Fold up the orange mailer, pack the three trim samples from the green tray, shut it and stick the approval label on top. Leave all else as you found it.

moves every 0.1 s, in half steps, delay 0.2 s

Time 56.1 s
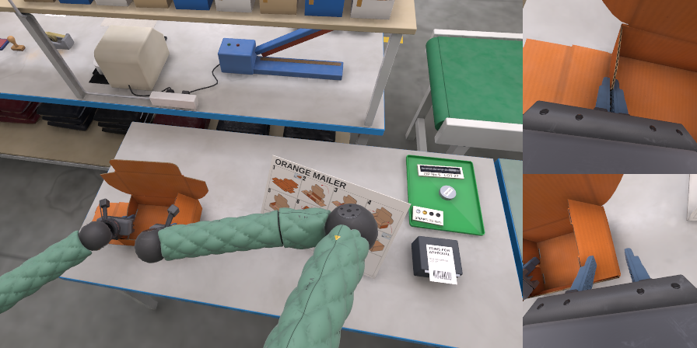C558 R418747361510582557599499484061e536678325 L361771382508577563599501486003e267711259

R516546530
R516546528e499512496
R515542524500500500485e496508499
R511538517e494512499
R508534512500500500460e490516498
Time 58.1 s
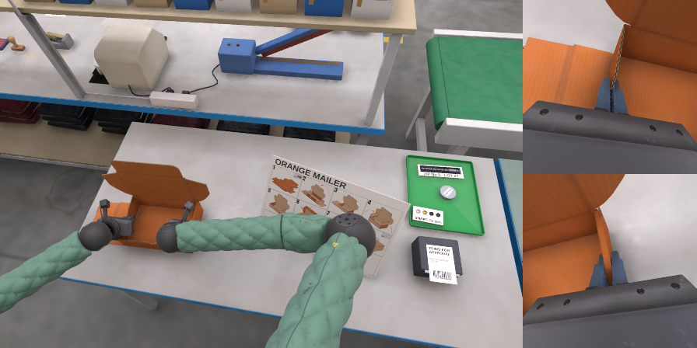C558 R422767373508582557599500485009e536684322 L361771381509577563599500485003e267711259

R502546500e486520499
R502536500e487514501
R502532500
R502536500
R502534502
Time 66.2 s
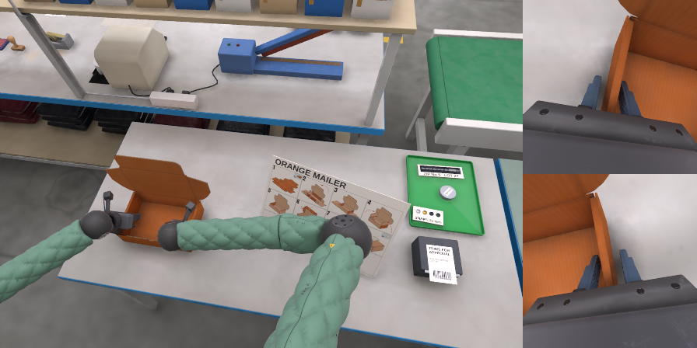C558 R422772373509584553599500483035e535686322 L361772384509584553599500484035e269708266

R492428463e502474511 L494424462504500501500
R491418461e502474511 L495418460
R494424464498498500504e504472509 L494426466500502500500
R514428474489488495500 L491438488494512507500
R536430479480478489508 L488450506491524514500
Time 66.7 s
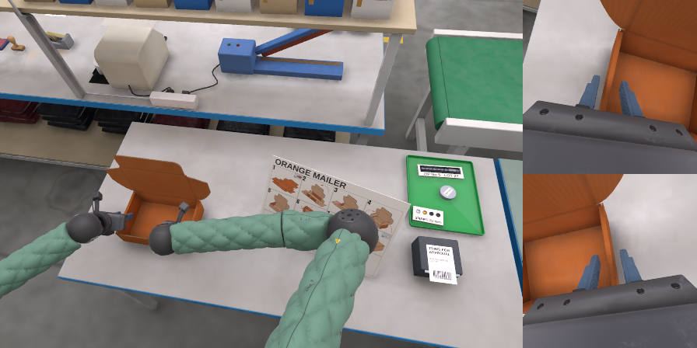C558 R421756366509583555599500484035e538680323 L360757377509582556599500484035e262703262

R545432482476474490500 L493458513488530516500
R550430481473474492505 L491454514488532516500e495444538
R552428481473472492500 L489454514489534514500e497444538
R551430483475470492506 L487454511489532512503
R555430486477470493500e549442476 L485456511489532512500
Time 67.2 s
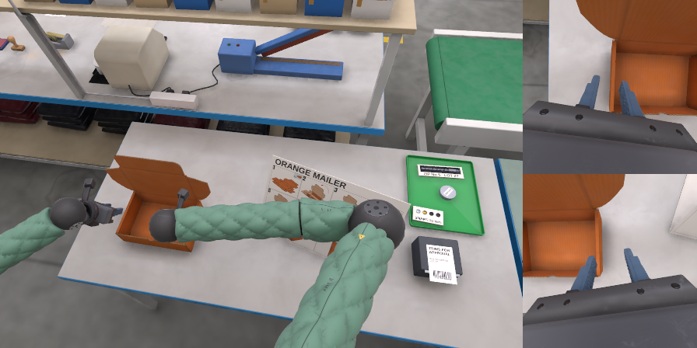C558 R430737360506591541600492503048e549665321 L358743378510588547593509463035e258690267

R560428487479470493507 L487456513489534512500
R566430489481470496500 L487456513490534510500
R572430492481468496507 L487454513490536510500
R576430493480466497500 L487454511492536508500
R576432493482466498508 L489456512492534506500
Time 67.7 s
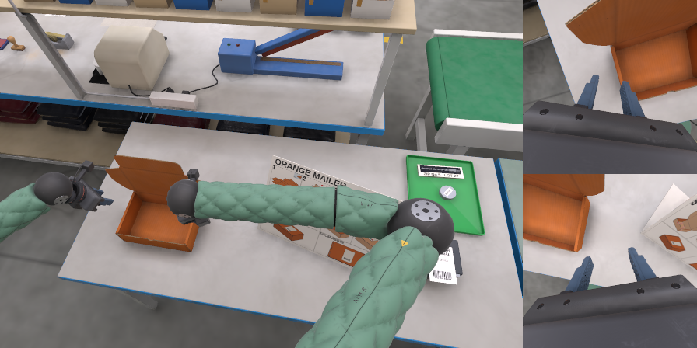C558 R446718357502597522594490534061e565650312 L354731382514593534575513435038e256677274

R579428494482466498500e544464453 L489458514490536506500
R575432495482468498504e538466458 L489460514490536506500
R564440496485472501500 L492468519491536504500
R548456497489478502500 L495480523491536504500
R525474498494488499500 L500486529493536503500
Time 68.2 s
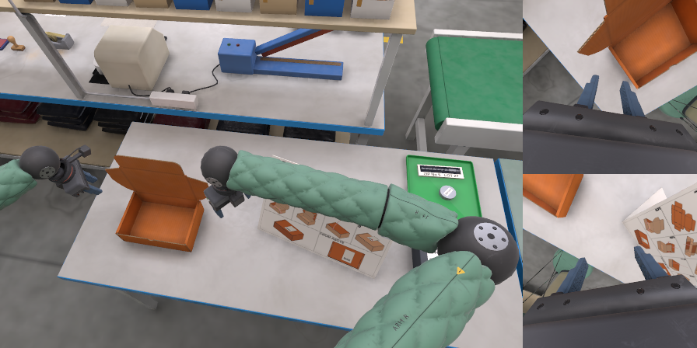C558 R467699356500600505578497563080e580638296 L351719386517596521547511412038e258668280

L505494530494536501500
L505502532492536500500
R498496498 L508502535492536500500
L508502535494536499500e555496547
L509502533495536497503e555496546
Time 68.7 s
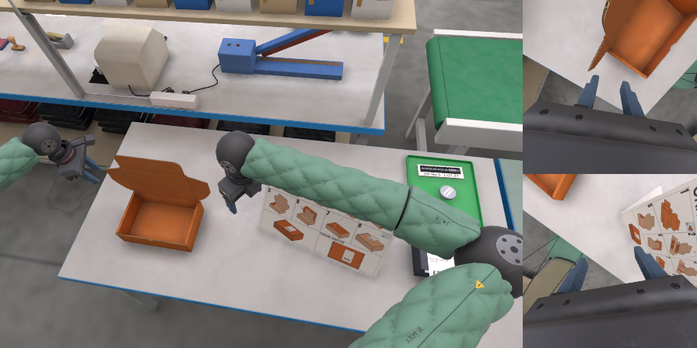C558 R474694356499600500571501571080e584637292 L352717395520598504511502401038e268665291

L506502526497530497500
L506502520497524497500
L502498511498514500500
L500498502
hold
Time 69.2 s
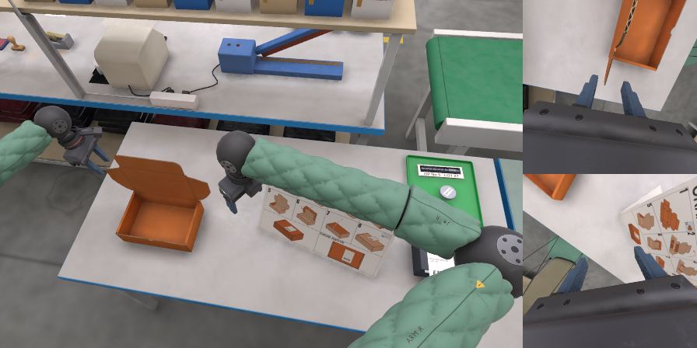C558 R474694356499600500571501571080e584637292 L354718403522597494484498401041e275664297

hold
hold
R498498498
hold
hold
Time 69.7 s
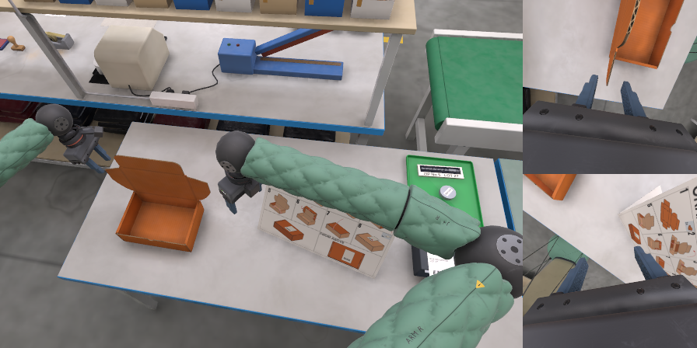C558 R474694356499600500571501571080e584637292 L354719404522597494482498402041e276664298

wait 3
R497496495 L495496497
hold
R497496497
hold
hold
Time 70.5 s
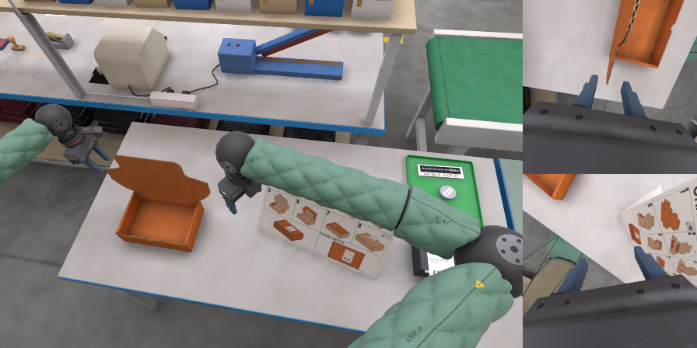C558 R474694355499600500571501571080e584637292 L354718404522597494482498402041e276664298

hold
L497498495
L493496494 B500498500
L491496494 B501496500
L491496494 B501496500
L489498495 B501495500
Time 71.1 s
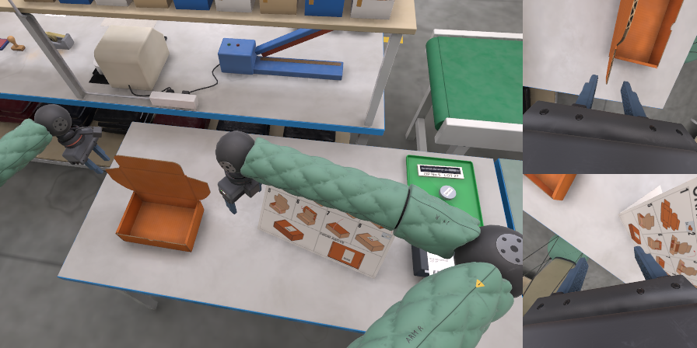C558 R474694356499600500571501571080e584637292 L353718403522597494482498402041e276664298

L483498492 B501493499
L482498490 B501491499
L480496489 B502491500
L478496491 B502490500
R497496497 L474498490 B502489500
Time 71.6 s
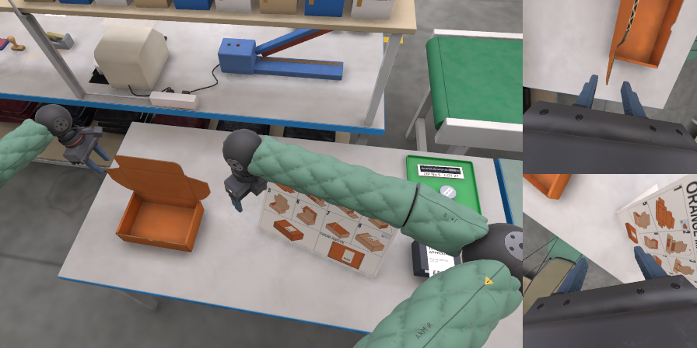C558 R479694357499600500571501571080e588637293 L354718403521597494482498402041e277664297

L474498488 B502488500
L470496487 B502486499
L470498487e495498497 B502486499
L470496487 B502486500
L470496487 B503485500
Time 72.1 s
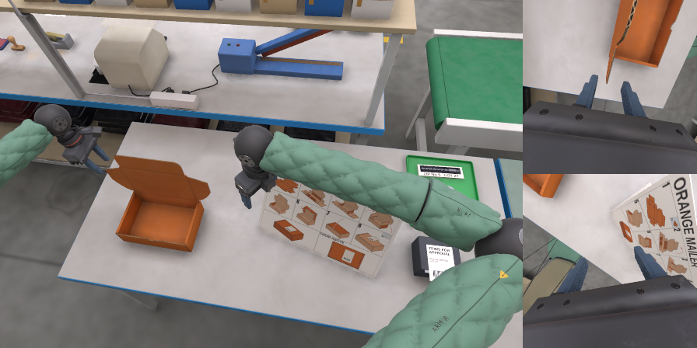C558 R485694359499600500571501570080e594637295 L353719404522597494482498402041e279664296

L466498486 B503484499
L464498486 B503484499
L466498486 B502484499
L464498486 B502484499
L465496484 B503483500
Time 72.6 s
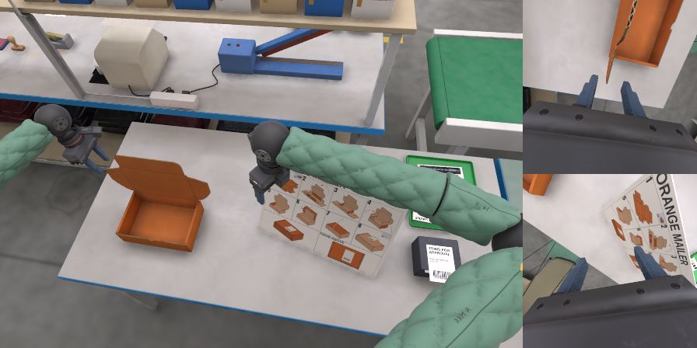C558 R493694362499600500571501570080e602637298 L353719404521597494482498402041e281663295

L464494486 B503483500
L466498488500498500500 B503484499
L468498487e495498495 B503485499
L464498486e493496494 B503484500
L464496486 B502484500
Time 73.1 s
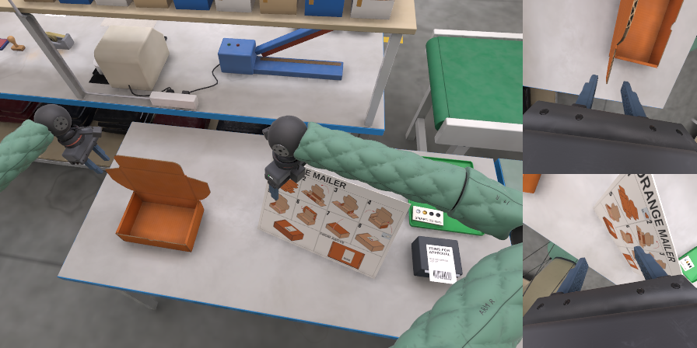C558 R502694365499600500571501570080e611637300 L354719404522597494482498402041e285663293

L470496487 B502485499
L472494487 B502486499
L472498487 B502487500
L472500489 B502488500
L474498490 B502489499
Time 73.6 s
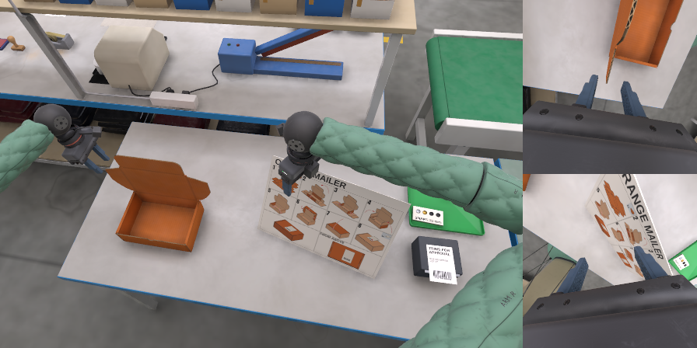C558 R510694367499600500571501570080e619637303 L353718403521597494482498402041e288662291

L476498490 B502489499
L480498489 B502490500
L484496490 B502492500
L483496492 B501493500
L485498493 B501494500
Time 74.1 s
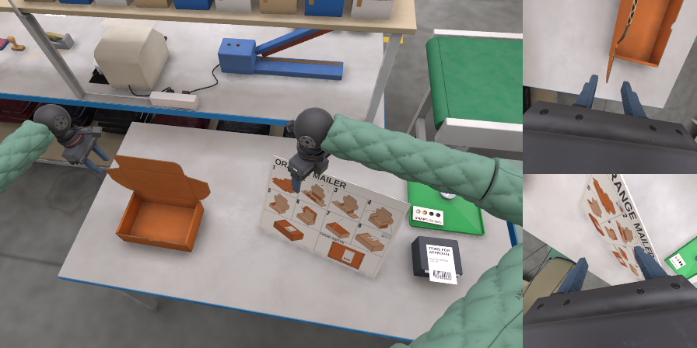C558 R516694370499600500572501570080e625637305 L353718404521597494482498402041e291662290

L487498493 B501495500
L491498494 B501496500
L495498497 B500497500
L497498497
hold
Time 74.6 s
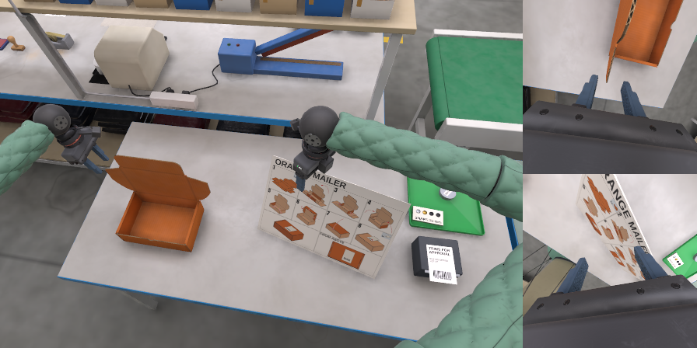C558 R519694371499600500572501570080e628637306 L353718404521597494482498402041e292662289

hold
hold
hold
hold
R527498500500496500500
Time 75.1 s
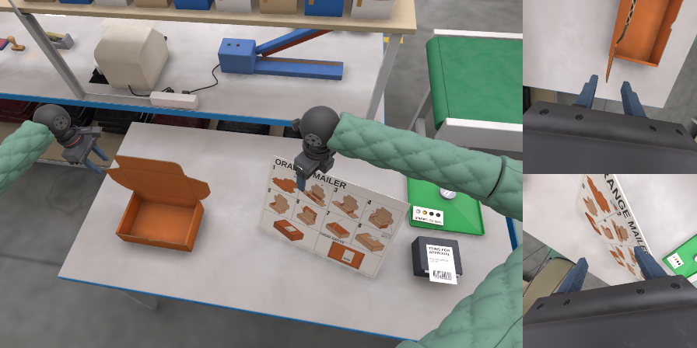C558 R519694370499600500572501570080e628637306 L353718403522597494482498402041e293662289

R557498501500494500500
R584498501500492500500
R598498502500488500497
R608498504500488500500
R607498506500488498500
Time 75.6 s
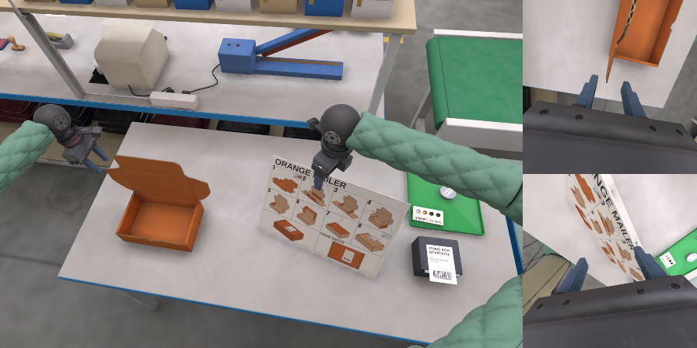C558 R536694372499600500567501575080e636636293 L353718403521597494482498402041e293662289

R605498508502488498500
R603498505502488498500
R606498504500488498500
R608498504500488500500
R605498506500488500500
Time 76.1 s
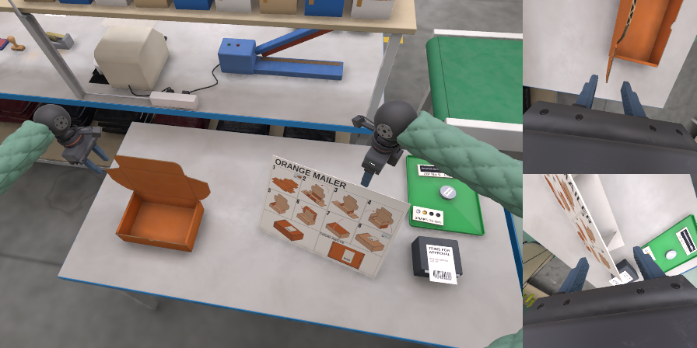C558 R563694374499600500558500581077e643635277 L353718404521597494482498402041e293662289

R603498505500488498497
R603500505500488498500
R598504504500488498500
R591514505500488498500
R582528502500488498500
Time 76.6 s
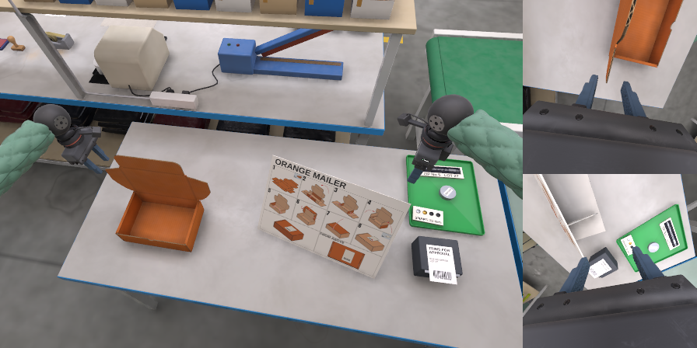C558 R592695376499600500548501587074e648634263 L353718403521597494482498402041e293662289

R567544501502490498500
R553560502502488498497
R539578501500488500500
R527588500500488500500
R521596499500488498500
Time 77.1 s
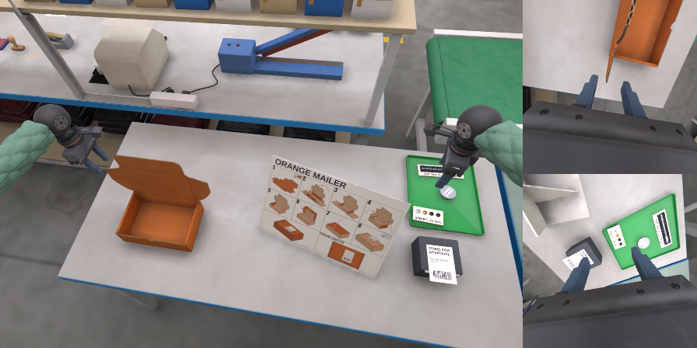C558 R611708377500600500538500593071e649633257 L353718403521597494482498402041e293662289

R515600497500488498500
R511604498500490500500
R508600500502492500497
R502602498502492498500e487522548 Le511506513
R500598498500494498500
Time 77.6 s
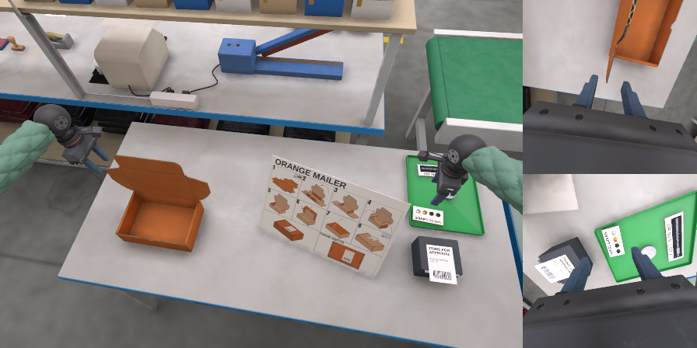C558 R617736378499600499528501596071e648636262 L353718404521597494482498402041e293662289

R498586500
R499566496
R499532496502500500500
R499506496
hold
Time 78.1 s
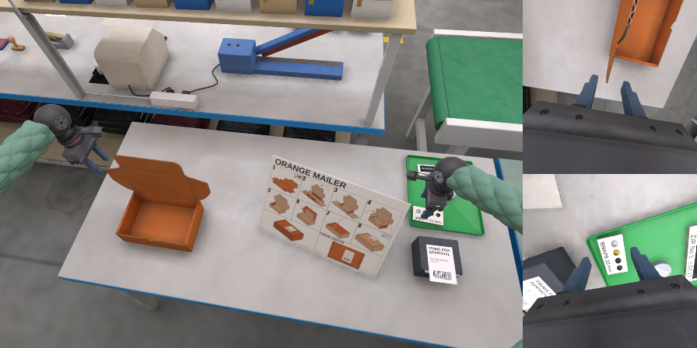C558 R617760378500600499525500597068e645641271 L353719404521597494482498402041e293662289

hold
hold
R498496500
R498496502
hold
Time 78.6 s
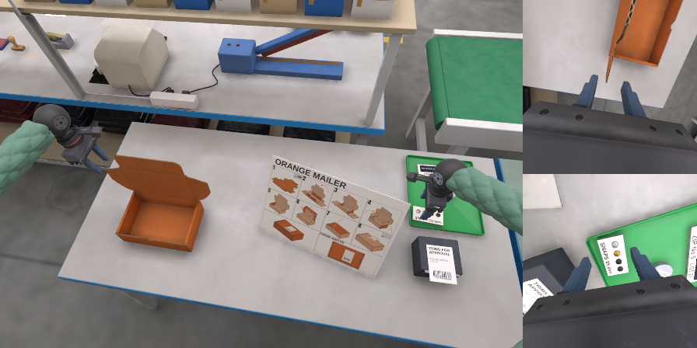C558 R617760378500600500525500597068e645641271 L353718403521597494482498402041e293662289

hold
hold
R505514503500500500504
R508534508
R505540505
R500536500
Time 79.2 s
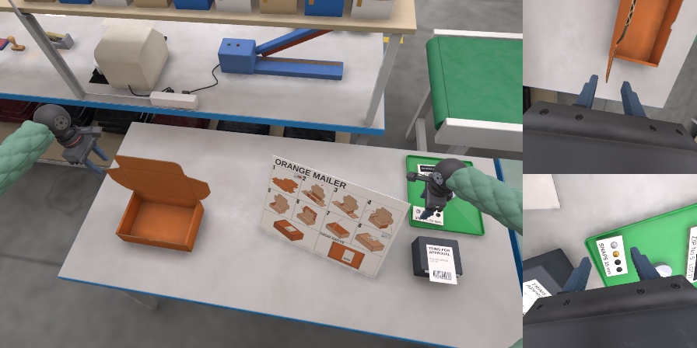C558 R618761379500600500525500597068e645642272 L353718403521597494482498402041e293662289

R500528498
R499522496
R497516497
R498512498
R498506498
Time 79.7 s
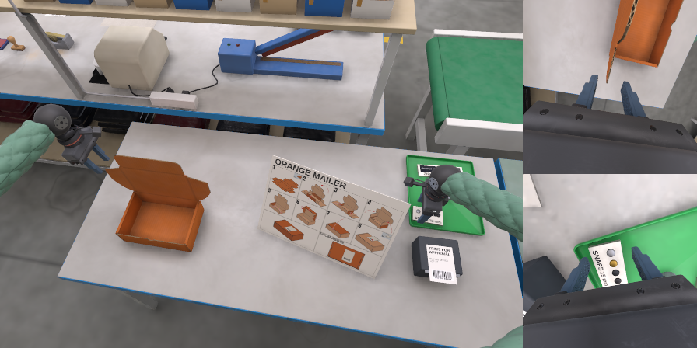C558 R619772379500600500525500597072e643645276 L353718404521597494482498402041e293662289

hold
hold
R500496498
R500496498500500498476
hold
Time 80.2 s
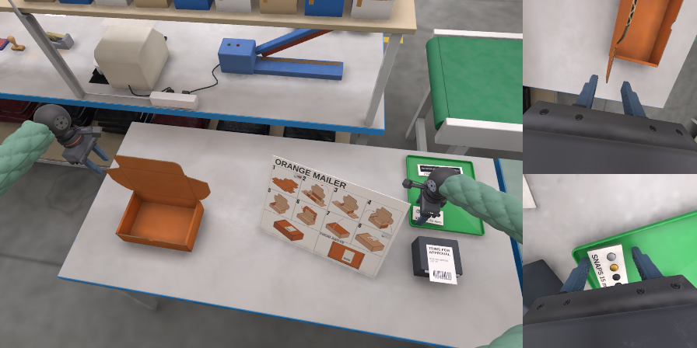C558 R618774380500600500525500597072e643646277 L353718404521597494482498402041e293662289

R498498498
hold
hold
hold
R498472498
R498440498
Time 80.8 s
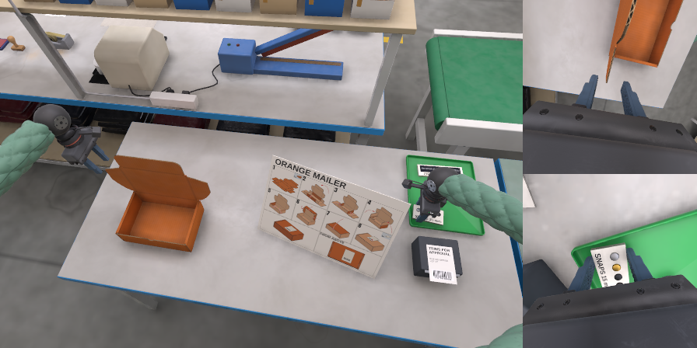C558 R618774380500600500525500597055e642646277 L353718403521597494482498402041e293662289

R498412498
R497396497
R497390495
R495388497
R492392498
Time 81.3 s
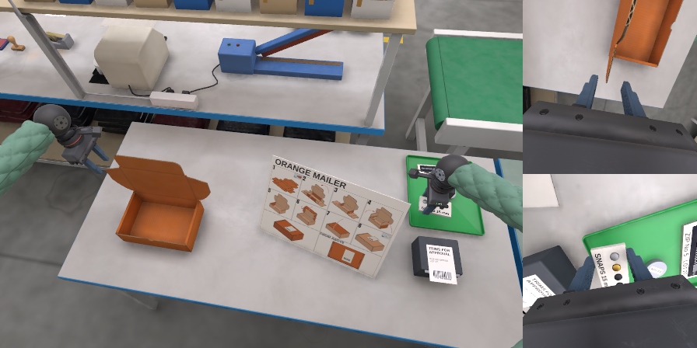C558 R618755379501600500525499597055e645641270 L353718403521597494482498402041e293662289

R490394498500498500500
R485394494
R483390492
R479394493
R475398492
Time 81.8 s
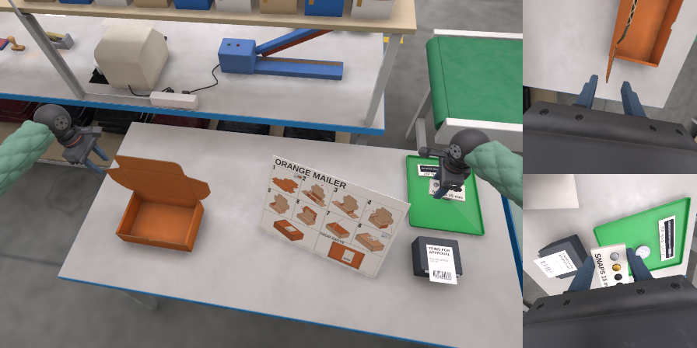C558 R616725379501600501524499597055e648635261 L353719404521597494482498402041e293662289

R465408492
R455422492500498500500
R442436493
R431446495
R419462494
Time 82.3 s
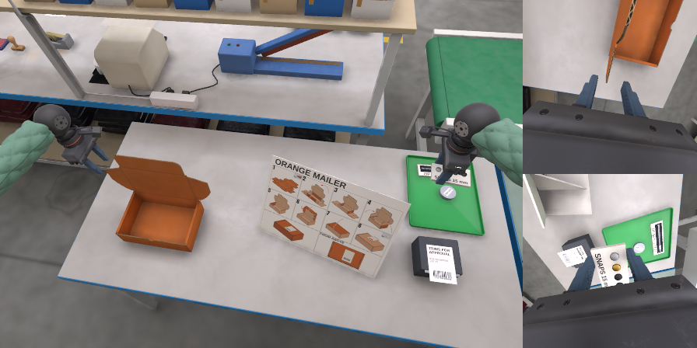C558 R607701377501600501523499597055e649633257 L353718403521597494482498402041e293662289

R410474492
R401486492
R393492492502500500500e484506562 Le511504515
R391496491
R379492493502498500500
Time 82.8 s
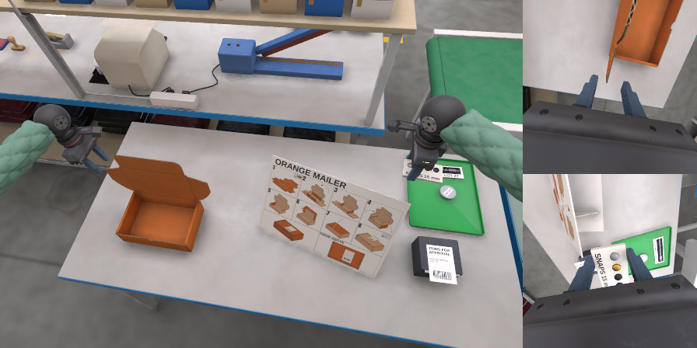C558 R583695376501600501523499597055e647634264 L353718404521597494482498402041e293662289

R387494493500498500500
R393496492
R393494494
R391496493
R393498492500498500500e460506585
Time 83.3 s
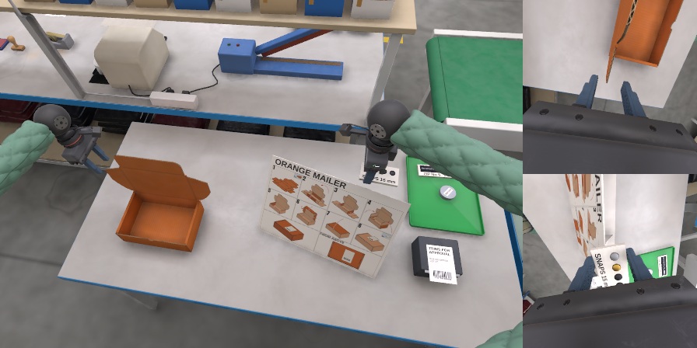C558 R554694374501600501522498597055e642635280 L353719404521597494482498402041e293662289

R392498489e453502590
R396500490
R394502488
R396506486
R394512486
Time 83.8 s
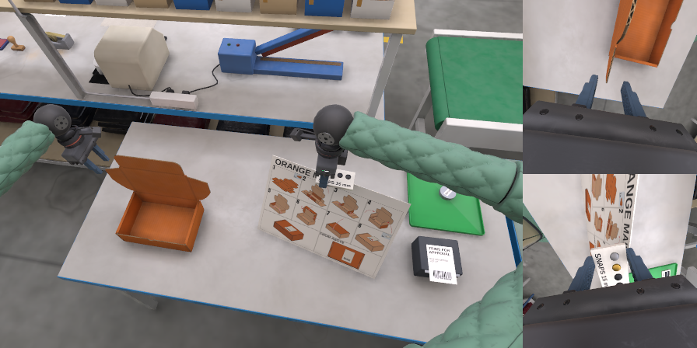C558 R525695372501600501522498598055e632636301 L353719404521597494482498402041e293662289

R397516485502498500500e434512583
R399520483
R398522479
R399526477
R400530479
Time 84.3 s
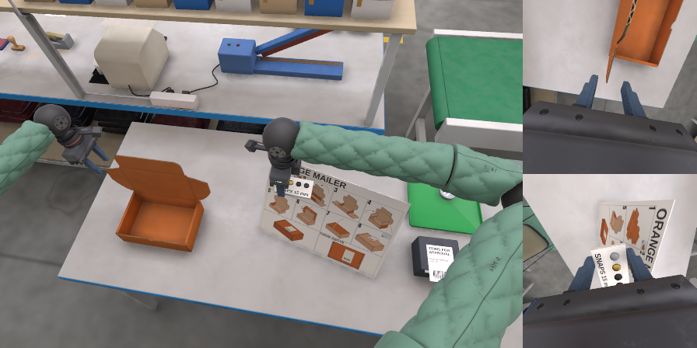C558 R496700369501600502521498598055e616639321 L353719404521597494482498402041e293662289

R402530480e414526569
R404530482e413522564
R403530484e408528561
R402532488502498500500e409528557
R401530494
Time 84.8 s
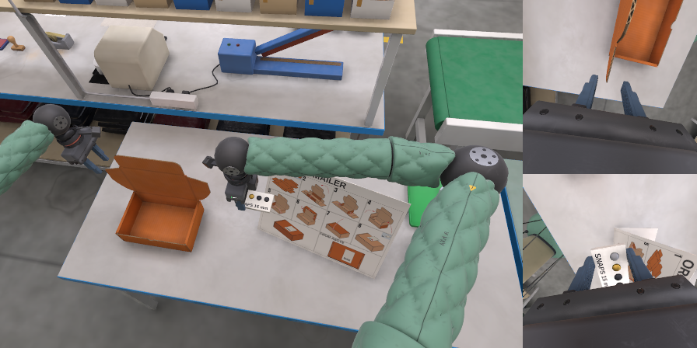C558 R469709364501600502521498598055e595645339 L353719404522597494482498402041e293662289

R402530500
R405530503
R406530507e403528537
R405528511e398524534
R404528517e397526530
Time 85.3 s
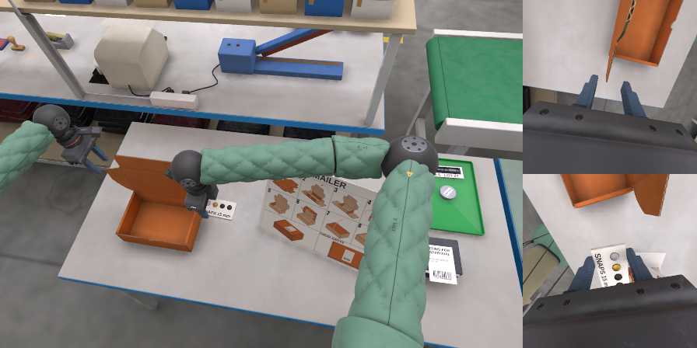C558 R441718363501600503520497598055e569653353 L352719404522597494482498402041e292662289

R403530519502498502500e398526524
R405530519
R405530519
R405530519
R407528520
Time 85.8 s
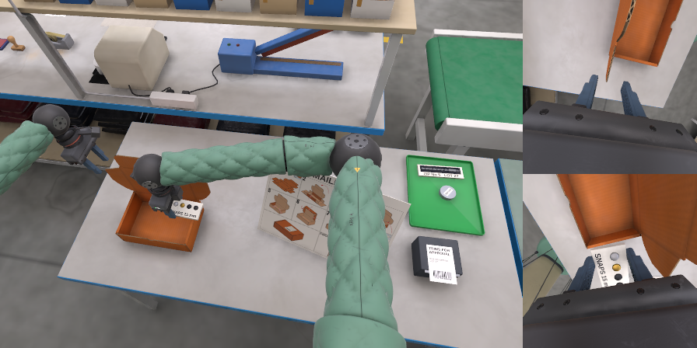C558 R414727369501600503519497598055e542658360 L352719403522597494482498402041e292662289

R405528519502498500500e388520503
R405528519e387516499
R403528521e389520493
R407532522
R428542527
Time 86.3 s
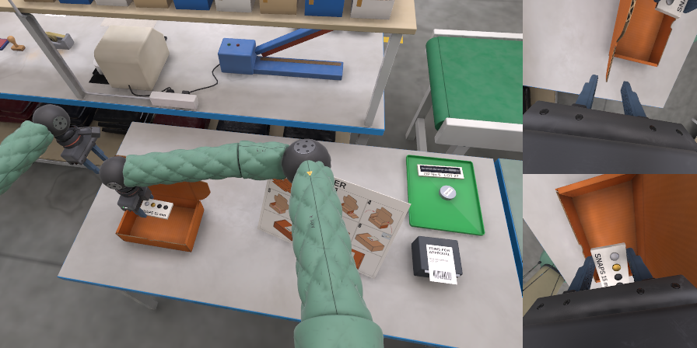C558 R387736374501600503518497598055e514663361 L352719403522597494482498402041e292662289

R454552532
R482556533
R502548529
R508528518
hold
